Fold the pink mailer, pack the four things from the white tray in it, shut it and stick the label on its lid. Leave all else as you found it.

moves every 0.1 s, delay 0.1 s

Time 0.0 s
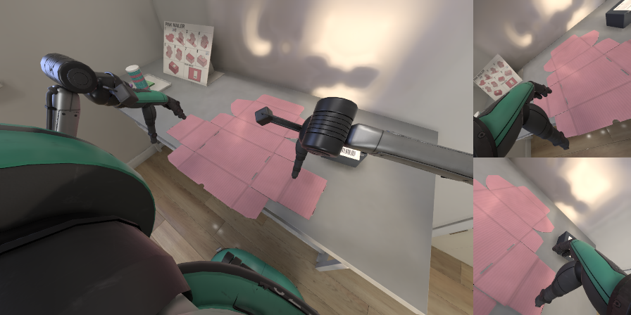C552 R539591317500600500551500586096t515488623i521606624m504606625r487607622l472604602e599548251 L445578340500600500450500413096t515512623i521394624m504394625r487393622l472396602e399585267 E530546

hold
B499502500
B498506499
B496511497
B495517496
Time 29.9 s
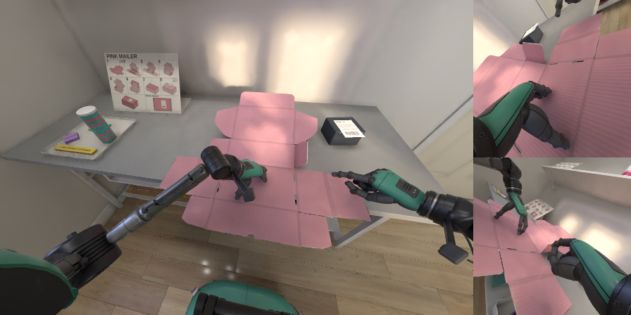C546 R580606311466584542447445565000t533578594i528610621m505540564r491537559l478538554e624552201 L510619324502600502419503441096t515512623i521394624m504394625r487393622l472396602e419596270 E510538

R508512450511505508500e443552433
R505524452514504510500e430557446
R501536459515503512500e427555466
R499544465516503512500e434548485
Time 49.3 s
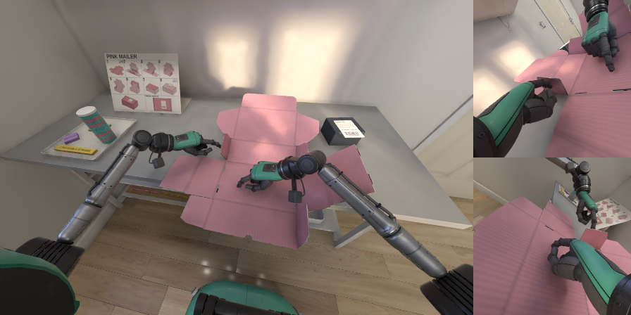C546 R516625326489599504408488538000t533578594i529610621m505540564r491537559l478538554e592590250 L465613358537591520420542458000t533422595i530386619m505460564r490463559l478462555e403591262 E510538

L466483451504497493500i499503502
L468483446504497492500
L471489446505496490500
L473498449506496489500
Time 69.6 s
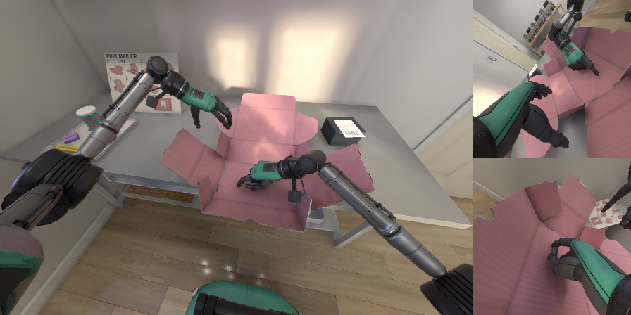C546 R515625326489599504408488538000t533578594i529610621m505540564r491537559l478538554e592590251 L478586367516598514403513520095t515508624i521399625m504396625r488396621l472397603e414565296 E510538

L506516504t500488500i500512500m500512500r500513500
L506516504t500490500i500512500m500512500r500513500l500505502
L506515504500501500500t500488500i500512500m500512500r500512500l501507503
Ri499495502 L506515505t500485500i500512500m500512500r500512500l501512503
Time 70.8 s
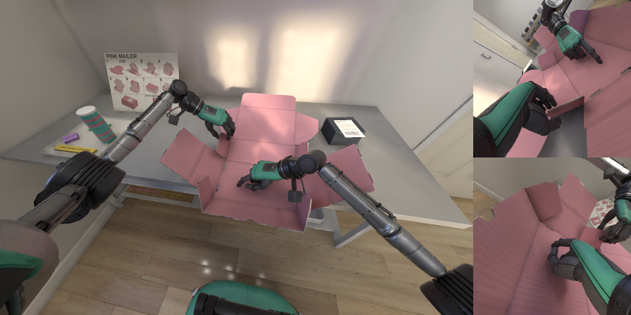C546 R515624326489599504408488538000t533578594i528610622m505540564r491537559l478538554e592590250 L485603372517598514403514522023t515473624i521435625m504433625r488433621l472431609e423569298 E510538

L503507502t500494499i500503500m500502500
Ri501497501 L501502501t499504501i500497501m500500501
hold
Lt500500501i500502500m500503500r500503500l500503500
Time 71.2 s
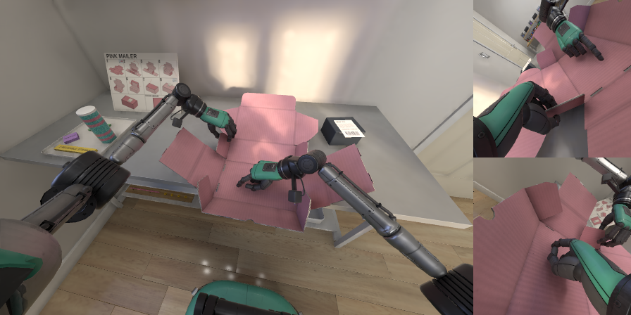C546 R515624326489599504408488538000t533578594i529610622m505540564r491537559l478538554e592590250 L486606373517597514403514522019t515469624i521436625m504434625r488434621l472432609e425569299 E510538

L500500500t500496501i500506500m500506500r500505500l500505500
Ri500496501 Lt500495500l500505500
Lt500494500i500505500m500505500r500505500l500505500
Lt500494500i500506500m500506500r500505500l500505500
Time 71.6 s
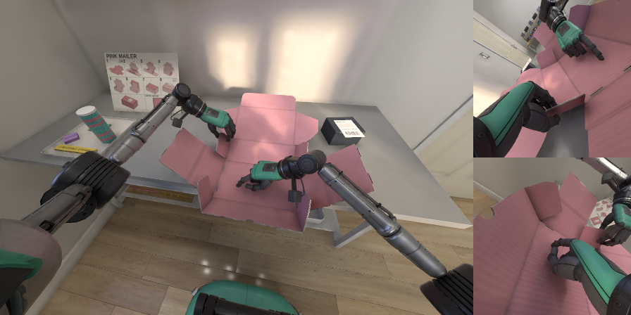C546 R516625326489599504408488538000t533578594i529611621m505540564r491537559l478538554e592590250 L486606373517597514403514522011t515467625i521441626m504439626r488438621l472437609e425569299 E510538

Ri499495501 Lt500495500i500506500m500506500r500505500l500505500
Lt500495500i500506500m500506500r500505500l500505500
Lt500495499r500505500l500505500
Ri499494502 Lt501490496i500505497m500502498r500507500l500507500
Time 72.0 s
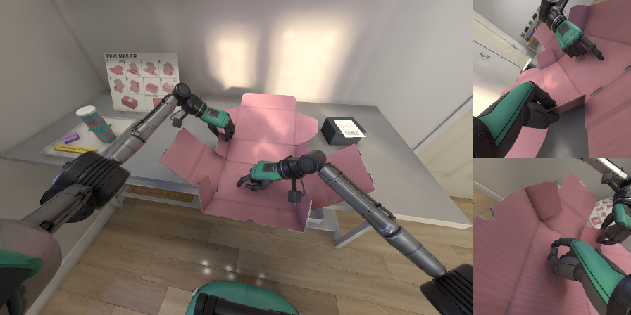C546 R515625326489599504408488538000t533578594i529610621m505540564r491537559l478538554e592590250 L486606373517597514403514522001t515462625i521447626m504445626r488445622l472443609e425569299 E510538

Ri499494502 Lt502482493i499508496m500504497
L500499499502500500500t503478490i499511494m500505496
Ri500494502 L500495491508499502500t502480492m500506497l501501500
L499491483515498504500i499512495m500507497r500501500l501501500e466509480
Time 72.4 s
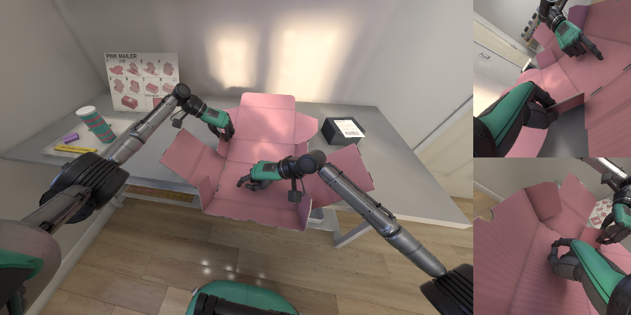C546 R515625326489599504408488538000t533578594i528609621m505540564r491537559l478538554e591590250 L486606373517597516403513522000t515459624i521446625m504445625r488451622l472449609e424570298 E510538

Ri500493503 L498491478519498504500
L498493477519498503500m501507497
Ri499494502 L499496479519497502500
Ri499496502 L499499480518497501500
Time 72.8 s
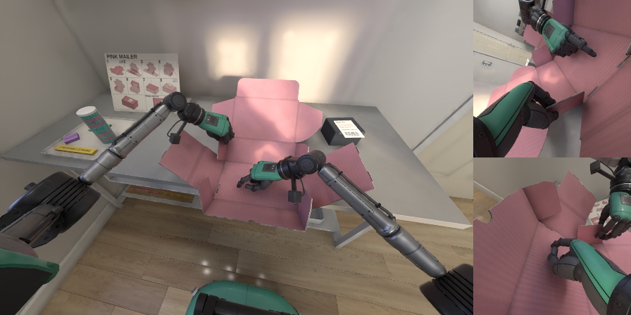C546 R515625326489599504408488538000t533578594i530608622m505540564r491537559l478538554e592591251 L486602365512590542402503521000t515459624i522446626m504445625r488452622l473450609e410574289 E510538

L499501479518498501500
Ri498497502 L498503478518498501500
L498507477518497501500
Ri498497501 L497510477517497501500i498514494
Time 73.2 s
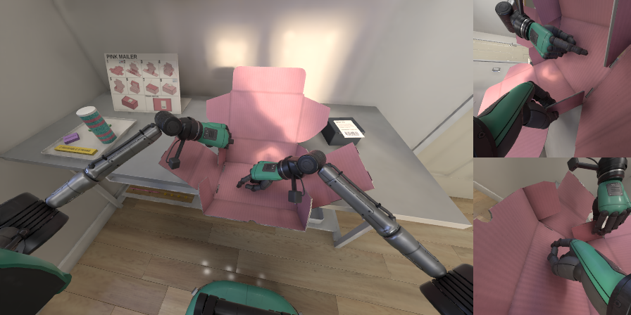C546 R515625326489599504408488538000t533578594i530609622m505540564r491537559l478538554e591591251 L485601357509575566401497517000t515459624i522446626m504446625r488452621l473450609e398575278 E510538

Ri498497501 L497512478515498500500
L497513482511498500500
Ri498497501 L497512487507498500500
L498511492503499501500
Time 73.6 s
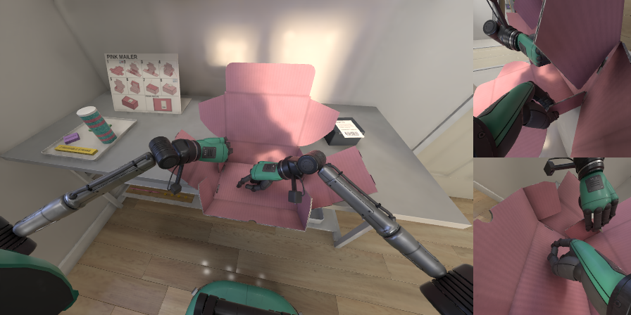C546 R515625326489599504408488538000t533578594i529610622m505540564r491537559l478538554e592591251 L485602350508558581401495513000t516459624i520446625m504446625r488454620l473450609e391576267 E510538

Ri498498500
Ri498497501 L498508499m500505498r499496502
hold
hold
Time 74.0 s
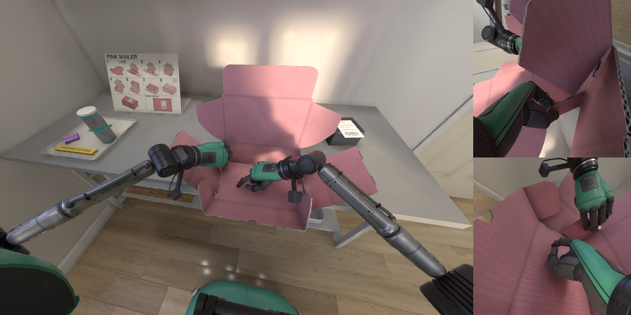C546 R515625326489599504408488538000t533578594i529610621m505540564r491537559l478538554e591591251 L484603348508555583401495512000t516459624i520446625m504446625r488454620l473450609e390576264 E510538

hold
R499479498499501497500
R498456493498501496500 Lt500481492r499496503
R494447484499502496500i501500500
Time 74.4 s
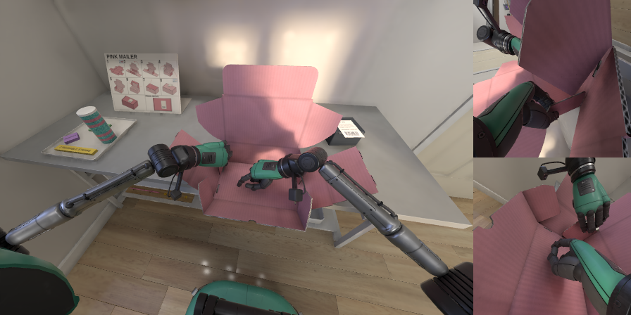C546 R515619325491599504408490538000t533578594i527608622m505540564r491537559l478538554e592590251 L484603348508555583401495512000t516459624i520446625m504446625r488454619l473450609e389576264 E510538

R490455472498502496500i502502499
R485466460
R483476453499501498500i501502499
R481487448499500498500
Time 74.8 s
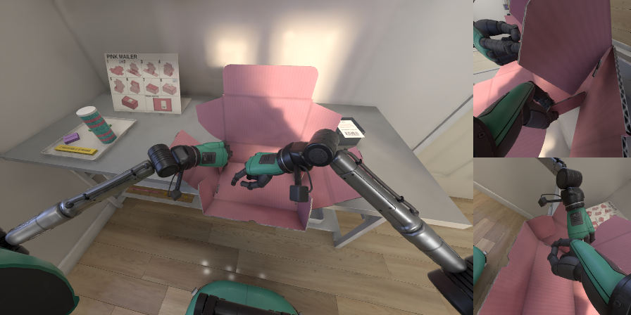C546 R511602312495600502409494540000t533578594i529609622m505540564r491537559l478538554e594586254 L484603348508555583401495512000t515459624i520446625m504446625r488454620l473450609e389576264 E510538

R480496447
R480510452499500499500 Lt500481492r499495503
R481521462
R485527478
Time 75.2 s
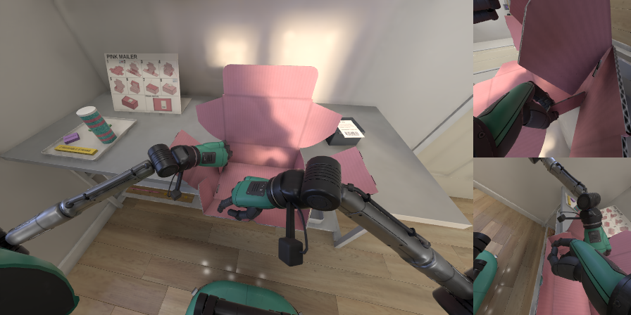C546 R503603291497600502409497541000t533578594i529610621m505540564r491537559l478538554e595589249 L484603348508555583401495512000t515459624i520446625m504446625r488454620l473450609e389576264 E510538

R490527494499500501500
R496518509
R501506519
R503493525
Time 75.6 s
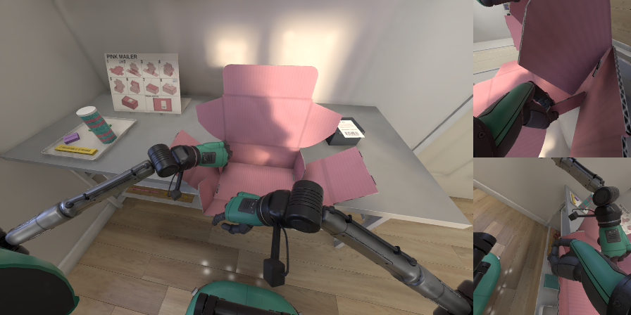C546 R499611290497600501409496541000t533578594i529610621m505540564r491537559l478538554e593592245 L484603348507555583401495512000t515459624i520446625m504446625r488454620l473450609e389576264 E510538

R504485527
R505485530i498500500
R506487532i497500500 Lt499481492i500515494r499494503
R506491533i496500500
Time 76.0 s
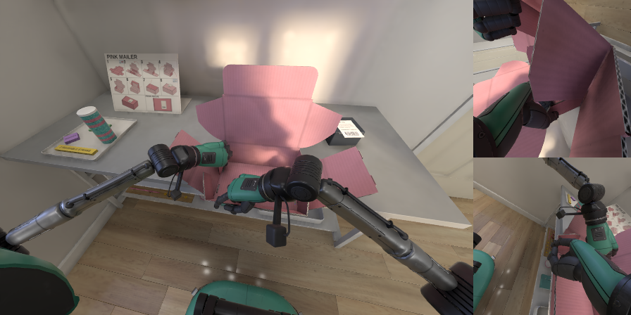C546 R501606301496600501409496540000t533578594i531610621m505540564r491537559l478538554e592590251 L484603348507555583401495512000t515459624i520446625m504446625r488454620l473450609e389576264 E510538

R506495534 L499507503
R505498532i496500501 L501507511499500500500
R505501530500502498500i496500501 L503508521502500500500
R504501529500503498500i496499501 L503509527504501500500
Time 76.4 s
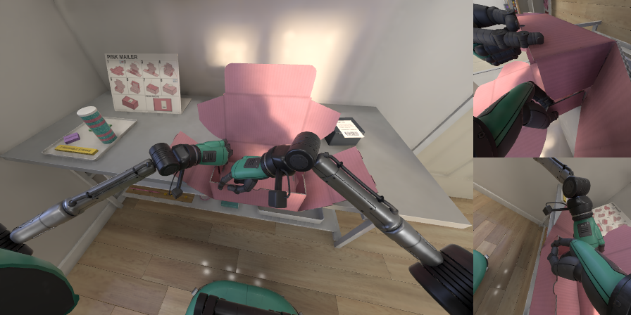C546 R503603313496600502409495540000t533578594i530611621m505540564r491537559l478538554e589587258 L485603351508553584401495513000t515459624i520446626m504446625r487454620l473450609e390577265 E510538

R505501529500503499500i496499500 L504509529504501500500
R505501528500503500500i495500500 L504508529504502500500
R504501526500503500500i496500500 L504508526505502499500
R502501518i496499500 L502510517507501499500
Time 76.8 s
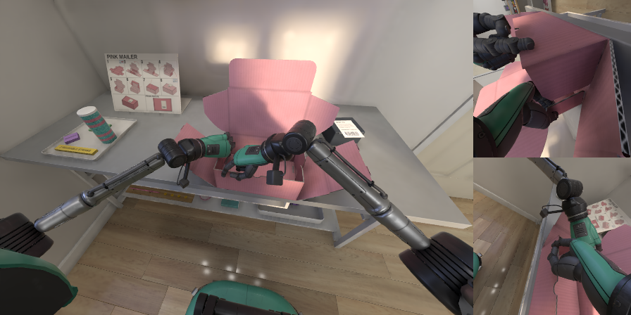C546 R504604324496600502410496543000t533578594i528611621m505540564r491537559l478538554e587585262 L487603362511546588401496515000t514459624i519446626m504446625r487452621l473450609e394579269 E510538

R501501507 L500511507508500499500
R501499493i498499500 L499510501505500500500r500499501
R502496484
R508491478500500501500i499499501
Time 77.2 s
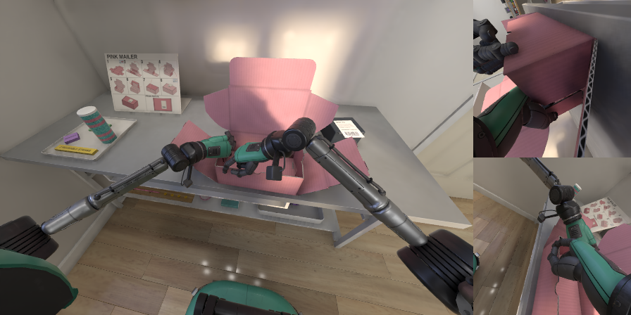C546 R505603324497600502410496544000t533578594i527610621m505540564r491537559l478538554e586585263 L488604364513536592401497515000t513459624i519447626m504446625r487449623l473450609e396581269 E510538

R515488475501499503500i501500500 L499507503499499501500
R521487476501498503500i502500500e522502477
R523487479501498503500i502500500 Lt502481492r501502499
R518490485500499503500
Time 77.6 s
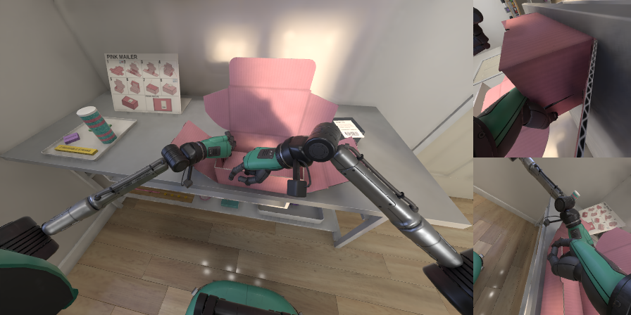C546 R511598315493600504410492542000t533578594i528609621m505540564r491537559l478538554e593586256 L488604364513536592401497515000t513460624i519447625m504446625r487450623l473450609e396581269 E510538

R511495491500499502500i501500500
R505498497
hold
hold
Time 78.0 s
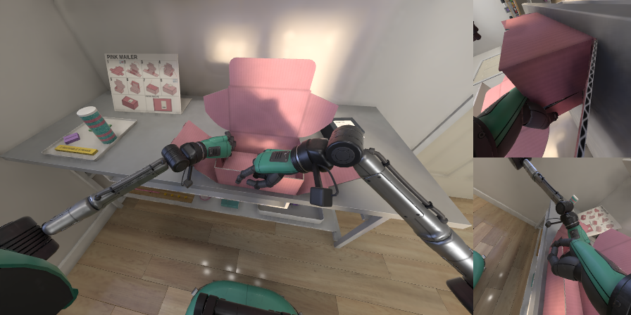C546 R515596311490599505409489541000t533578594i529609621m505540564r491537559l478538554e598585250 L488604364513536592401497515000t513460624i519447625m504446625r487450622l473450609e396581269 E510538

hold
Rt499493508i499500500m500499504r500500501
Rt497472524i496499501m500500522r500496510l501497505 Lt503480492i501513494m500504498
Rt491443531i494497502m499526552r498509545l501497527
Rt485423521i494494503m499559555r496545561l497520550
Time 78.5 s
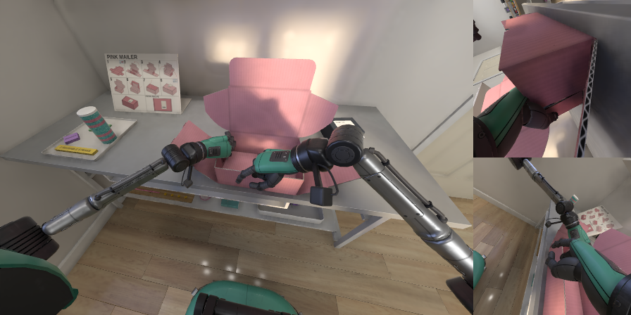C546 R515596311491599504409490541000t532563611i526609622m505538578r491534566l479536557e598585251 L488604364513536592401497515000t514460624i521448625m504447625r487450622l473450609e396581269 E510538

Rt486440507i496497502m499558536r496571547l492560545 Li498511495m501503499
Rt490462497m500538510r497561518l492566521
Rm500519500r501531500l498541499
Rt498493498m500510499r501510498l501514495
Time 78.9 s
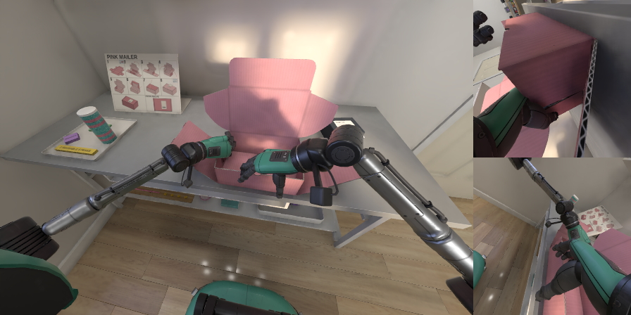C546 R515596311491599504409490541095t516492624i521606624m504598626r486601623l472594608e598585251 L488604364513536592401497515000t513460624i521447625m504446625r488450622l473450609e396581269 E510538

Rl501507496 Lt504481492i500513495
R505500499500500501500t500506501i500498501m500498499r500498500l499497501
R527500492502498506500t500511501i500492501m500491500r500491500l499490504
R550500485504496511500t500512501i500489501m500488500r500488500l499488503
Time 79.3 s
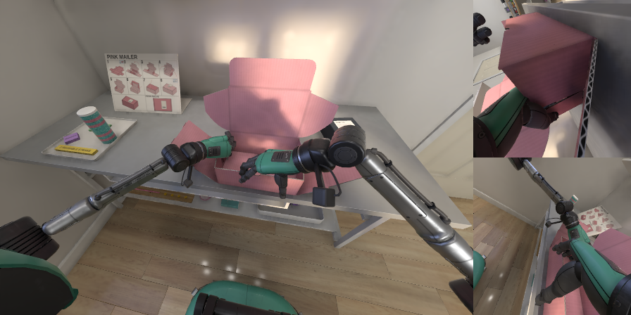C546 R517596310489599505409488541096t515492624i521604625m504604625r487605622l473595607e599585250 L488604364513536592401497515000t514460624i523447625m504446625r488451622l473450609e396581269 E510538

R564501480505496514500t500512500i500487500m500487500r500489500 Lt503480492i497511495
R566501480505496514500t500512500i500489500m500488500r500488500e534477428
R566502483505497513500t500505500i500489500m500490500r500489500e521478435
R565504486504498512500t500505500i500495500m500495500r500495500e507487445 Lt504480492i499513495r500502499
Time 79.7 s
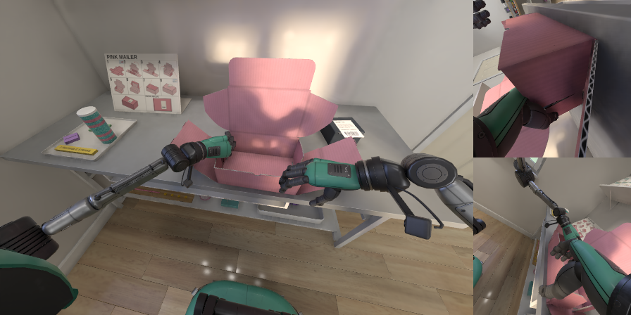C546 R541595302470595511411468534066t515507624i521588625m504588625r487589622l472585609e614578224 L488603364513536592401497515000t514460624i520447625m504446625r488451622l473450609e396581269 E510538

R566506489504499511500t500501500i500501500m499500500r500497500
R567508491503500511500t500509500i500498500m500499500
R567509493503501510500t500501500i500498500m500498500 Lt505480492i500513494r501504498
R564510496503502509500t500505500i500496500r500499500
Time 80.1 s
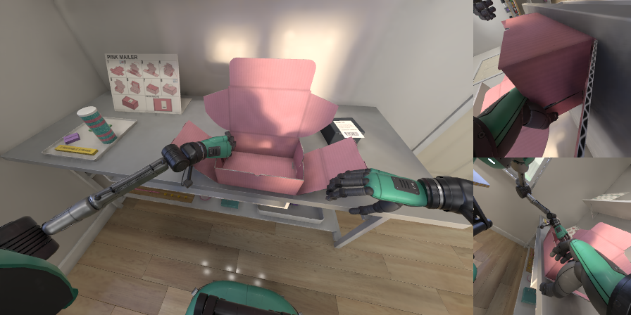C546 R568597297455588517418452530057t515512625i521585625m504585625r487584622l472586609e614577205 L488604364513536592401496515000t513460624i520447626m504446625r487451622l473450609e396581269 E510538

R557510505503503508500t500498500i500499500
R547510517502505508500
R530510532502506506500e502505527
R514510543502506505500e501506534
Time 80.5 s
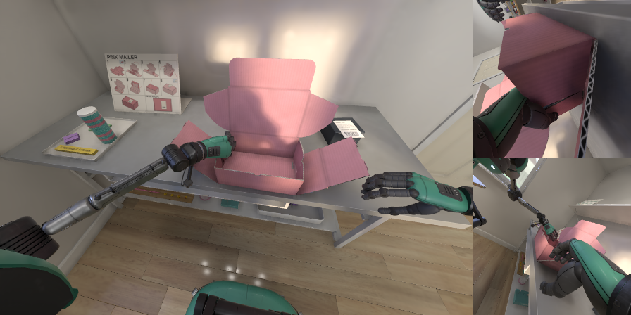C546 R590600301445580524426441533056t515512625i521583625m504583625r487584622l472586609e612580205 L488604364513536592401496515000t514460624i520447625m504446625r487451622l473450609e396581269 E510538

R499510547502505504500
R489509546502503504500
R480505540503501505500
R474500535503499507500
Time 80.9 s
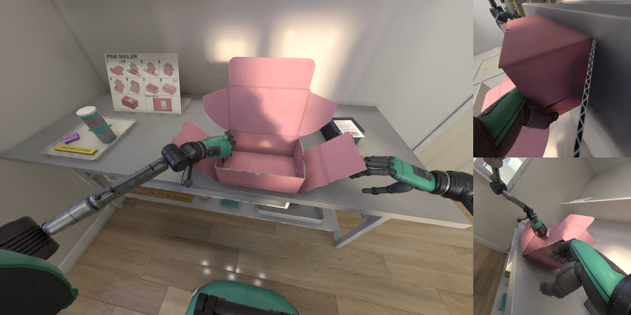C546 R589604319442576529433435534056t515511625i521583625m504583625r487584622l472586609e610584220 L488604364512536592401496515000t514460624i520447625m504447625r487451622l473450609e396581269 E510538

R468494528504497509500
R464489523505495510500
R461489519505493510500
R460490516504491509500
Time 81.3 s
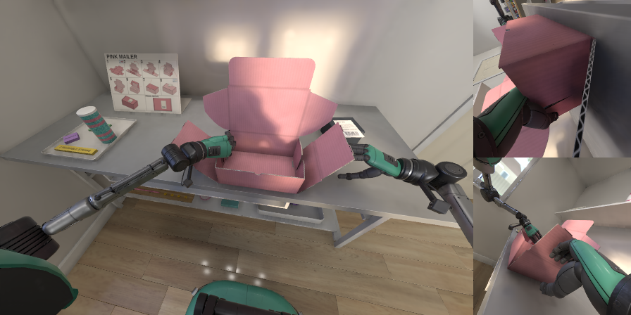C546 R573600331429564529441423525056t515511625i521583625m504583625r487584622l472586609e601590235 L488604364512536592401496515000t514460624i520447625m504447625r487451622l473450609e396581269 E510538

R460494514502490506500e485503525
R461498513501491503500e487500523 Lt506480492i500512495r501504498
R465503512500493497500e490499519
R469508510498495492500i500501500
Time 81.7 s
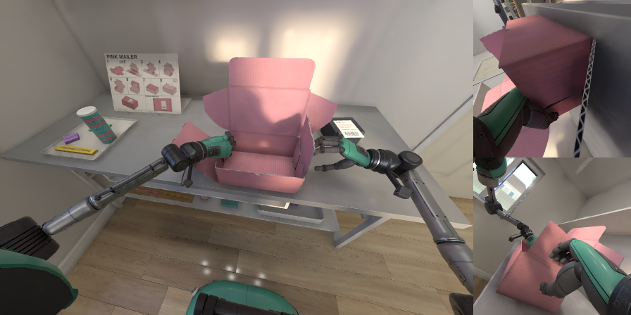C546 R558599335422559522443419517056t515511625i521582625m504583625r487584622l472586609e597591243 L488604364512536592401496515000t514460624i521447625m504447625r488451622l473450609e396581269 E510538

R473513508496497486500
R477517507495498481500i500501500
R483519505495499477500
R488517504494500476500
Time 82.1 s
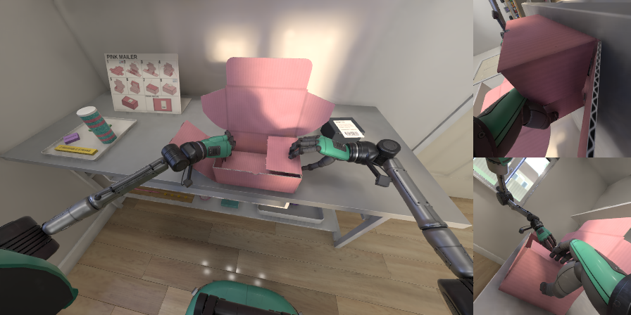C546 R549603338435575515427433517058t515511625i521584625m504585625r487584622l472586609e595589248 L488604365512536592401496515000t515460624i522447625m504447625r488453621l473450609e396581269 E510538

R491517502494501475500i500498500
R492517502493501475500m500496501
R494516502493500475500i500496501m500495501
R495509503494500476500t500502500i500499501m500500501r500497500l500497500
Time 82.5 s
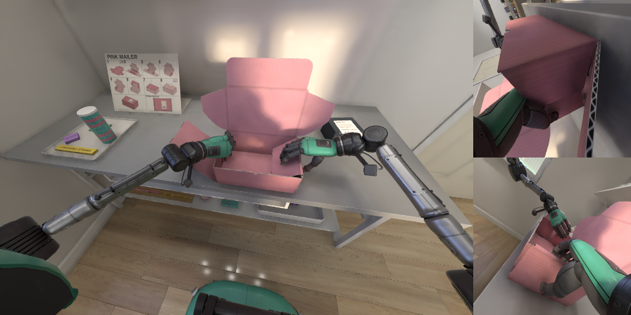C546 R547609338464593508410463522058t515511625i521584625m504584625r487584622l472586609e598585252 L488604364512536592401496515000t515460624i522447625m504447625r488453621l473450609e396581269 E510538

R496508502495500478500t500506500i500497500m500499500r500495500l500495500
R497508501496500480500t501514498i500493499m500497499
R499508501497500485500t500506499i500496499m500498499r500499500
R500507500497500489500t500505500i500495500m500496500r500499500l500496500
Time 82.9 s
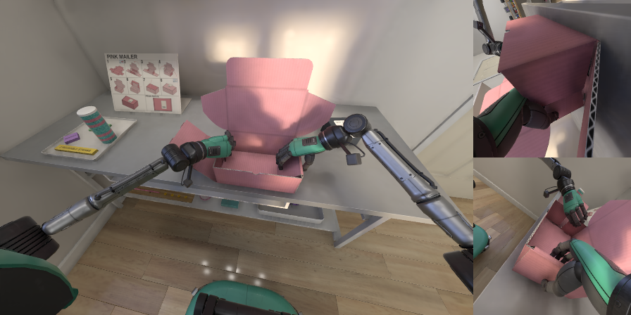C546 R546613339493600501403493523046t516519624i521579625m504582625r487580622l472581609e598580258 L488604364512536592401496515000t515460624i522447625m504447625r488453621l473450609e396581269 E510538

R502506500t500504500i500495500m500496500r500499500l500495500
R503504500t500505500m500496500
R504505500t500506499i500495500m500496500l501496500
R504504500t500507499i500494500m500496500r500499500l501497500
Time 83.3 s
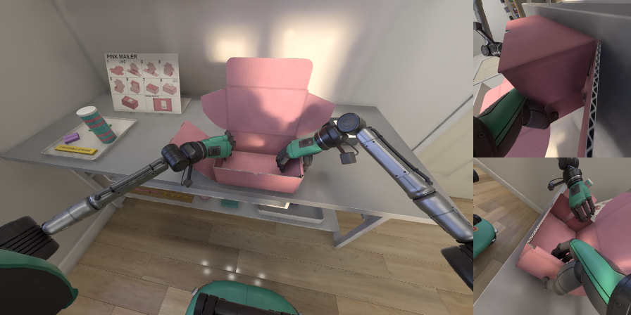C546 R547614338500600499403500523038t516523624i521576625m504578625r487579622l472576609e598578260 L488604364512536592401496515000t515460624i522447625m504447625r488453621l473450609e396581269 E510538

R504504500500500499500t500507499i500494500m500495500r500498500l500497500
R504503500t500507499i500493499m500495499l500497500
R504502501t500508498i500492498m500495499r500498500l500496500
R504501501t500508498i500492498m500495499r500498500l500496500
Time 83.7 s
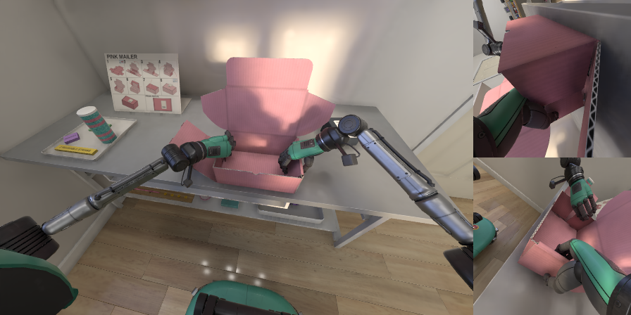C546 R549616338500600500403501523026t516530623i521570625m504572625r488577622l472572609e598578259 L488604364512536592401496515000t515460624i522447625m504447625r488453621l473450609e396581269 E510538

R504500501t500507499i500492499r500498500
R503499501t500507499i499492499m500496500r500498500l500498500
R503499501t501507498i499492498m500496499r500497500l500498500
R503498501t501509497i499490497m500495499l500496500 Lt506480492m500502499r500502499
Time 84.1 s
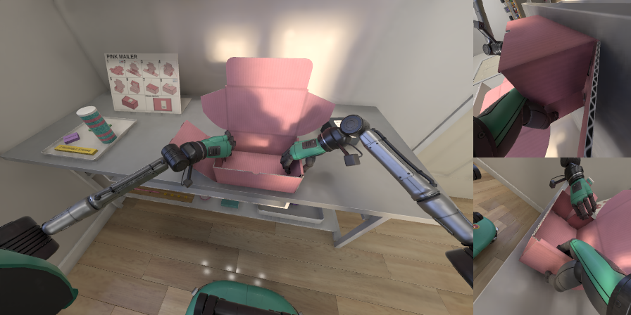C546 R550616338500600499403501523017t516536622i521567625m504568625r488575622l472568609e599578259 L488604364512536592401496515000t515460624i522447625m504447625r488453621l473450609e396581269 E510538

R503498501t501510497i500489497m500494499r500497499
R503497500t501510497i500488497r500497499l500499500
R503497500t501511496i500488497m500494498l501499500
R503496500t501512496i500487497m500493498r500498500
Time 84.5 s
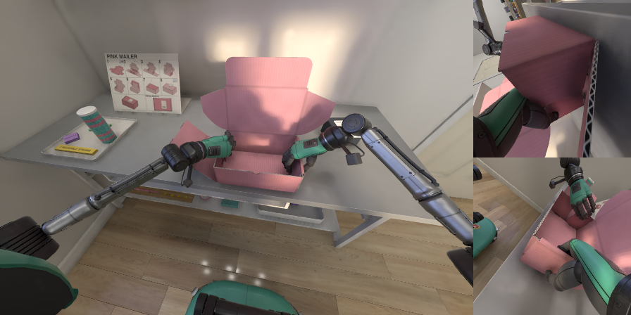C546 R551615338500600500403501523013t516538622i521565625m504566625r488571621l472567609e599578258 L488604364512536592401496515000t515460624i522447625m504447625r487453621l473450609e396581269 E510538

Rt501512495i500487496
R502496500t501512496i500487496m500494498r500498500
R502496500t501513495m500494498r500498500
R502496500t501513495i499488496m500494498r500498500
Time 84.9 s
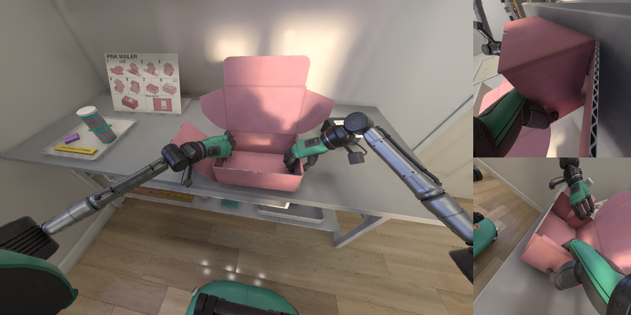C546 R551613338500600500403501523005t516542621i521561624m504563624r488569621l473566609e599578258 L488603364512536592401497515000t515460624i522447626m504447625r488454621l473450609e396581269 E510538

R502498501t501514494i499486495m500493498r500498500
Rt501515494i499485495m501492498r500498500l500499500 Lt506481492i498514494
Rt502516493i499484494m501492497r500498500
Rt502518493i499483494m501491497r500498500
R501500500t501514494i499487495m500493497
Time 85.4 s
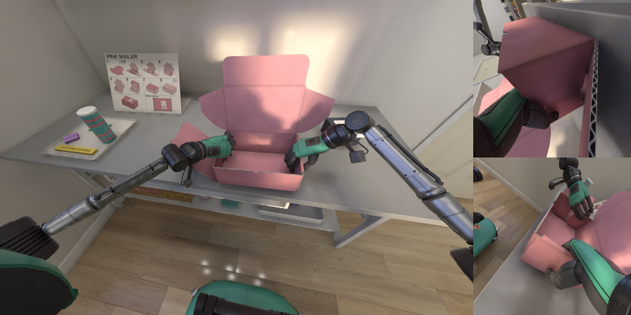C546 R552613338500600500403501523004t516542621i521561625m504562624r488566621l473565609e600577258 L488604364512536592401497515000t515460624i520447625m504447625r488453621l473450609e396581269 E510538

R501504500t500505498i500496498m500498499r500501500
R501508500t500500499i500501500m500501500l500501500
R501508500r500499500
R500506500i500499500m500499500
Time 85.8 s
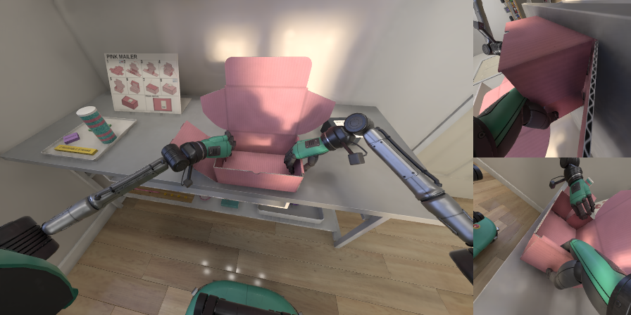C546 R552615338500600499403501523007t516541621i522562625m504563625r488566621l473566609e599578258 L488604364513536592401496515000t515459624i520447625m504447625r487453621l473450609e396581269 E510538

R500505501t500501500r500496500l500499500
R500506501l500498500
R500508500r500497500
R500509500t500502499
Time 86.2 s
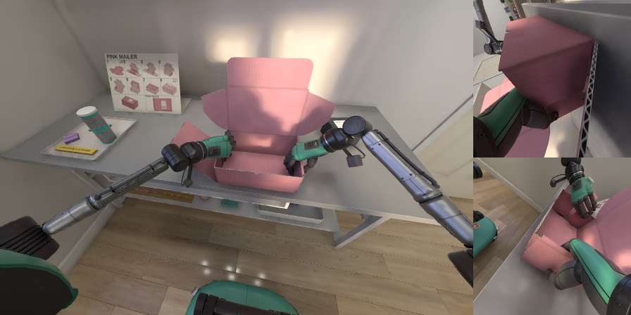C546 R552617338500600500403500523007t516540622i522562625m504563625r488563621l473565609e599578258 L488604364512536592401496515000t515459624i520447625m504446625r487452621l473450609e396581269 E510538

R500510500i500498499m500499499
R500512500t500503499r500498499
Rr500498499
R501510500t501504499
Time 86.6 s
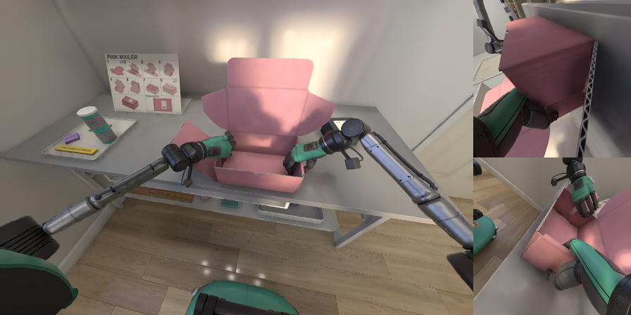C546 R552618339500600501403500523007t515539622i522561624m504562624r488562621l473564609e599579258 L488604365512536592401496515000t515459624i520447625m504446625r487452621l473450609e396581269 E510538

Rt501505499r500498500
hold
Rt500506498 Lt505486495i500511496m500502499
Ri499499500 Lt502495499i500504499m500501500r500501500
Rt500506498m500500501 Lt500501500i500499500m500499500r500499500l500499500
Rt501507498 Lt500501500m500498500r500498500l500498500
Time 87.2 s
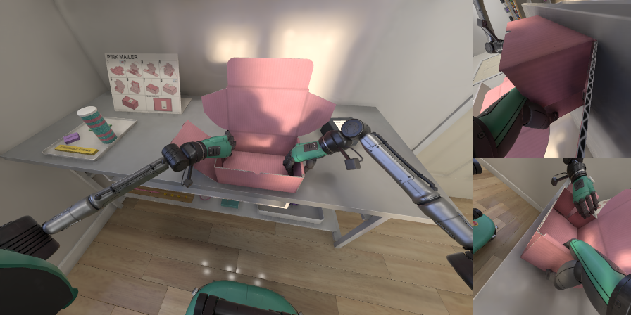C546 R552618339501600502403500523007t516540622i521561624m504562624r487562621l472564609e599579258 L488604365512536592401496515000t514461624i520446626m504446625r487452621l473450609e396581269 E510538

Ri500499500 Lt501501500i500498500m500498500r500497500l500497500
Lt501501500i500497500m500497500r500497500l500497500
Rt500508497 Lt501505500i500493500m500494500r500496499l500494500
Lt501512499i500489500m500489500r499480501l500485500
